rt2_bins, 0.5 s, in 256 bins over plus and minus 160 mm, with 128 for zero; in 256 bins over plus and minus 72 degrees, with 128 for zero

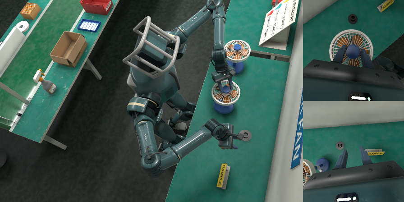R 509 -218 275, 49 9 -87, 16 -99 -1, 38. L 403 85 226, 32 -38 -87, -78 -63 -1, 46. Base. Camera 466 -595 1463, -32 36 -88, 92 34 -20

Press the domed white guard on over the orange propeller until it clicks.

0 128 128 128 128 128 128 168 125 131 135 128 128 128 120 128 128 128
